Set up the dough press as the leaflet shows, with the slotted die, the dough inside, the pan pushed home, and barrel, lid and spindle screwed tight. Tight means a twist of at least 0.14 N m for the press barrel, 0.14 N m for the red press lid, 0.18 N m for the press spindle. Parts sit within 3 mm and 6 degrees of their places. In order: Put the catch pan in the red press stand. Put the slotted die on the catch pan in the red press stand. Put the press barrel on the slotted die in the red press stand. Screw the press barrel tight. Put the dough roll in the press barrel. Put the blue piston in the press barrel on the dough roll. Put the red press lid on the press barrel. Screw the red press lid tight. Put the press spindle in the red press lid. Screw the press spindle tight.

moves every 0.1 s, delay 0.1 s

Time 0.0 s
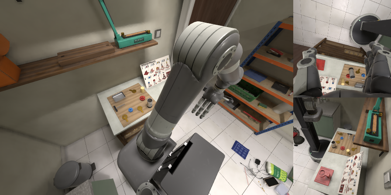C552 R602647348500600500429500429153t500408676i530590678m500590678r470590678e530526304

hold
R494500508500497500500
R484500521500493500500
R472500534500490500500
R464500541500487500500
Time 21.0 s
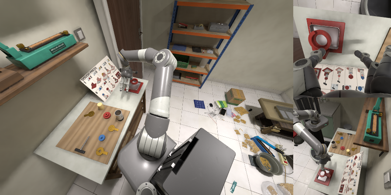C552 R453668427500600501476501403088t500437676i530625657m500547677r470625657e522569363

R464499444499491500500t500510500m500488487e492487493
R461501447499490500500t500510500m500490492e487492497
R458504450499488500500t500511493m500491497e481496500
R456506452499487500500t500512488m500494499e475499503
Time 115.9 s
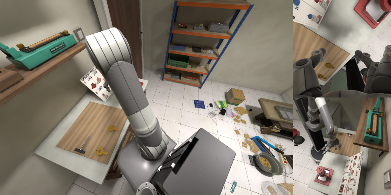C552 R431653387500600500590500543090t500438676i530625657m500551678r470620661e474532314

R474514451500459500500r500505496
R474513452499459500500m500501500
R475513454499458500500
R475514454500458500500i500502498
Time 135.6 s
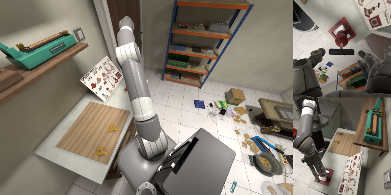C552 R464624450500600501449500586105t500435676i530625657m500563678r470624657e479557352

hold
R500500500
Rt500505500m500495500
R500500500500499501500t500512500m500487500
R500500500500497501500t500512500
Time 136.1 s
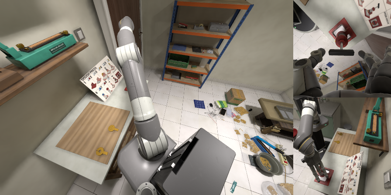C552 R464624450500600500449500586101t500437676i530625657m500561678r470624657e480557352

Rm500487500
Rt500505500m500495500
Rt500504500m500495500
Rt500497500i500499501m500494500
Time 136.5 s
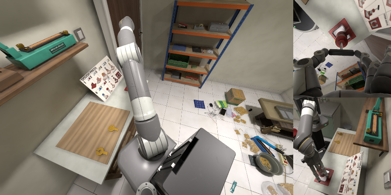C552 R464624450499600500447500585078t500446676i530625657m500548678r470624657e480557352

Rt500507500i500495505m500479497r500497503
R500500500500502500500t500517498i500493506m500467492r500493506
R501500499500511500500t500521498i500493506m500464491r500491508
R501500499500522500500t500526496i500492506m500461489r500492507
R501500499500533500500t500523497i500492506m500463491r500492506
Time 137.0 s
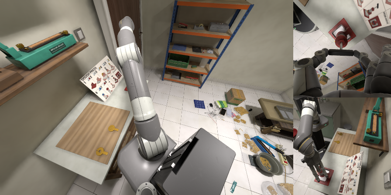C552 R464624450500600500453500588074t500447676i530619662m500544678r470619662e480557352

R501500499500541500500t500520497i500492506m500466492r500493505
R501500499500544500500t500518498i500492505m500469493r500494504
R501500499500543500500t500517498i500492505m500471494r500494504
R501500499500537500500t500516498i500492505m500472494r500495503
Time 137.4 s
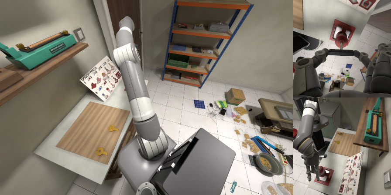C552 R465624450500600500508500600074t500447676i530610669m500544678r470610669e477558351

R500500499500529500500t500515499i500492504m500473495r500496503
R500500499500523500500i500494503r500497502
R500500499500518500500
R500500499499514500500i500496502r500501499
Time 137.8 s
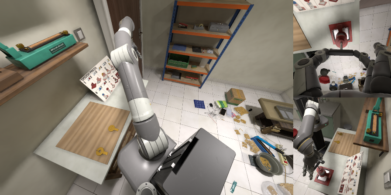C552 R465624450500600501553499585074t500447676i530600674m500545678r470606672e474558351

R500500499499511500500
R500500499500509501500i500496502r500500499
R500500499500507501500t500516498r500498501
R500500499500504500500r500496502
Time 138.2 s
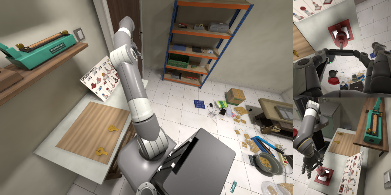C552 R465624450500600500566500575074t500447676i530596676m500545678r470605671e474559351

Rr500494503
hold
hold
R500500499500504500500t500515499i500499500r500496502
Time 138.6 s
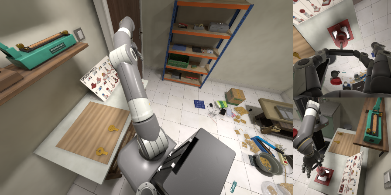C552 R465624450500600501569499573074t500447676i530595676m500545678r470600674e473559351

R500500499500507500500
R500500499499507500500m500473495r500497501
R499500499499505501500
R500500499500503501500r500498500
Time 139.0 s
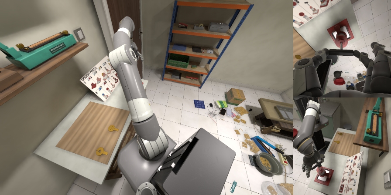C552 R465624450500600500574499567074t500447676i530594676m500545678r470596676e473559351

Rt500516498m500472494
R499500499t500522497m500464491
Rt500525496m500461489r500501500
Rm500460489
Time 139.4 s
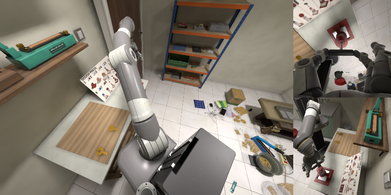C552 R465624450500600501575499567074t500447676i530594676m500544678r470594676e473559350

R499500499499505500500t500525496
R499500499499507500500
R499500499500506501500
hold
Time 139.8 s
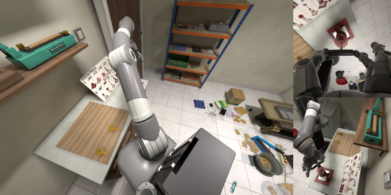C552 R465624450500600501577499564074t500448676i530594676m500544678r470595676e473559350

hold
Rt500519498m500469493
Rt500506500m500489499
Rt500499500m500501500
R500500499t500498500m500502500
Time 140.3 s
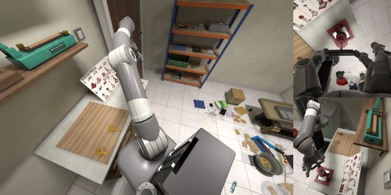C552 R465624450500600501577499564075t500447676i530594676m500545678r470595676e473559350

Rt500497500m500502500
Rt500496501m500503500
Rt500486501i500515492m500515500r500514492
Rt500486500i500517491m500519499r500520489
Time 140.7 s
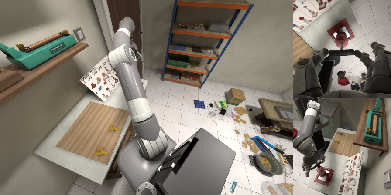C552 R465625449500600501579500562087t500442677i530597675m500551678r470597675e473559350

Ri500517490m500513500r500522486
Rt500495499i500516489m500504500r500517488
Rt500500499i500514490r500511491
Rt500503499i500511492
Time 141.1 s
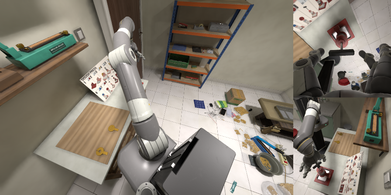C552 R465624450500600501579500561110t500431677i530619662m500564678r470621660e473559351

hold
Ri500502498
Rr500501499
Ri500503497
hold
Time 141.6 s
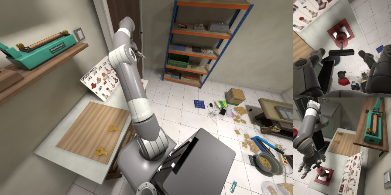C552 R465624450500600501579500561106t500435676i530622660m500563678r470624657e473559351

hold
R500489500
R500478499
R501470497
R502468493
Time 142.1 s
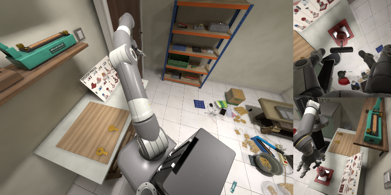C552 R465618449500600501579500561105t500435676i530622659m500563678r470624657e473558351

R503471486
R505476477499500500500
R506481471
R506486471
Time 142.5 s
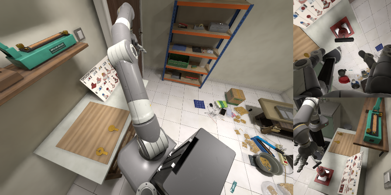C552 R467605440500600501579500561105t500435676i530622659m500563678r470624657e475549342

R505490476e497481476
R504493484
R502497492
hold
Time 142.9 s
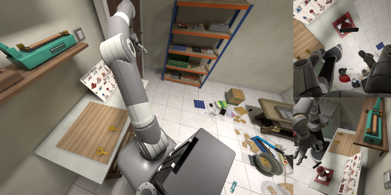C552 R469602433500600501579500561105t500435676i530622659m500563678r470624657e475542334

hold
R499500500
hold
hold
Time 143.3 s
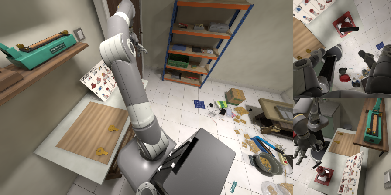C552 R469602433500600500579500561105t500435676i530622659m500563678r470624657e474543334

hold
hold
hold
hold
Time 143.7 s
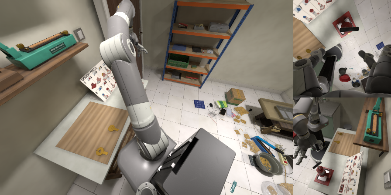C552 R469602433500600500579500561105t500435676i530622659m500563678r470624657e474543334

hold
hold
hold
hold
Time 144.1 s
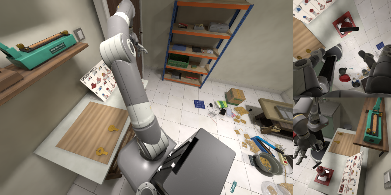C552 R469602433500600500579500561105t500435676i530622659m500563678r470624657e474543334

done
